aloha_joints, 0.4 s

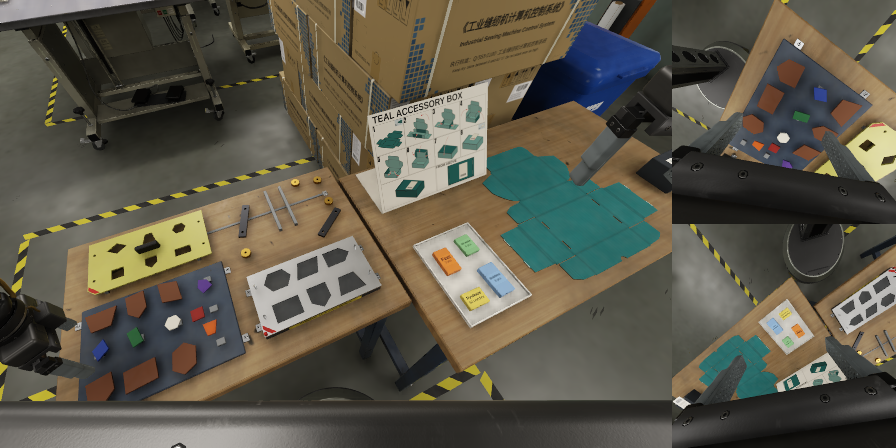R joints -14 141 27 128 -58 39 158, 383 -362 484, 0 0 -100, 0 100 0, 110. L joints 51 92 -76 130 -67 -9 80, 256 481 168, -2 -11 -99, 71 70 -9, 110. Torso joints 865. Base. Head 0 54. Camera 123 0 742, 58 0 -81, 0 -100 0
[0.892, 1.605, -1.333, 2.269, -1.169, -0.161, 1.389, 1.00, -0.243, 2.458, 0.466, 2.227, -1.011, 0.685, 2.760, 1.00, 0.865, 0.000, 0.000, 0.000, -0.001, 0.949]

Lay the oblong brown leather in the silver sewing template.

[1.197, 1.459, -1.734, 2.345, -1.162, -0.327, 1.233, 1.00, -0.243, 2.458, 0.465, 2.225, -1.012, 0.687, 2.758, 1.00, 0.864, 0.000, 0.000, 0.000, -0.002, 0.949]
